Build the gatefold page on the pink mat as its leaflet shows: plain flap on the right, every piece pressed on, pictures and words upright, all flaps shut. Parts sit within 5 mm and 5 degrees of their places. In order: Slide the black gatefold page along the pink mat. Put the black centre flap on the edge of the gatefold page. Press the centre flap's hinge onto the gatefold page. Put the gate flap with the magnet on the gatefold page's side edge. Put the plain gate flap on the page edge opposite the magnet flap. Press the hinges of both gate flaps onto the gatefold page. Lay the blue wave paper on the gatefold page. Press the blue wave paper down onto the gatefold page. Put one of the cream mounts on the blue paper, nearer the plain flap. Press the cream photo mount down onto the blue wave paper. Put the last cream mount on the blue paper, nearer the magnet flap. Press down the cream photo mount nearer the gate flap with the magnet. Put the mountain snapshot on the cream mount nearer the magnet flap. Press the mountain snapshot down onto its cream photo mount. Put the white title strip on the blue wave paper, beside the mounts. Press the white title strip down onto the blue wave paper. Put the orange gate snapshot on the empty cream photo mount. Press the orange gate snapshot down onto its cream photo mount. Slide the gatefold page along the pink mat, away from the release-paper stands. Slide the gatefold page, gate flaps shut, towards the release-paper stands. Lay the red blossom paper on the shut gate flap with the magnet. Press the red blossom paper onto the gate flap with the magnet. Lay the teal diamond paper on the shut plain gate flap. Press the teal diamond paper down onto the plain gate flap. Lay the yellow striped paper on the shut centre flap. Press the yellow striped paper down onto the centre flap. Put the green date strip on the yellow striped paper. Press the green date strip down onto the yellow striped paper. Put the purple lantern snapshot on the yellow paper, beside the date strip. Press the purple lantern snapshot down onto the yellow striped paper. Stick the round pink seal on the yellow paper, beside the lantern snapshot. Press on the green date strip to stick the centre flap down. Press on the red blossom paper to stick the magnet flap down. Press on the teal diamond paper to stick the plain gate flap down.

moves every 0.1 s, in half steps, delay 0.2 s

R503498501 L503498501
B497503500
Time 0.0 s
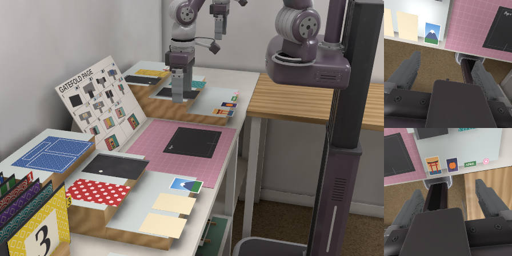C524 R534594680499600501523500597094e579485665 L499606533500600499522501597094e542496549

B490509500
B480518500
B470526500
B462534500
B456539501
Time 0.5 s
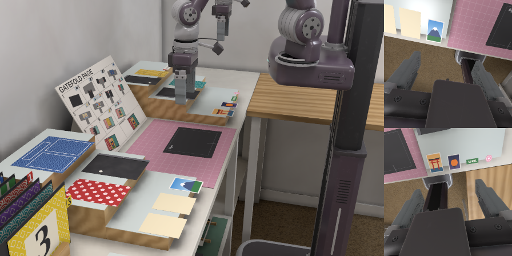C524 R539595673500600500523500597094e585485657 L504606526500600499522501597094e548496541

B453542501
B452542500
B454541500
B458537500
B464533500
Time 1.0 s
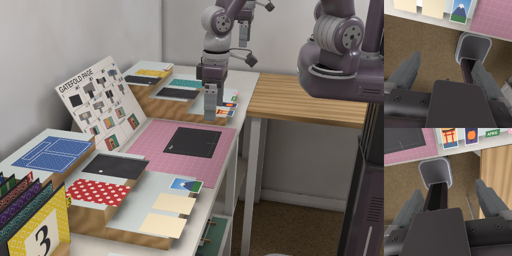C524 R558594645499600501523499597094e603485631 L523606498500600500522500598094e566496515

B472525500
B482516501
hold
hold
R493504510
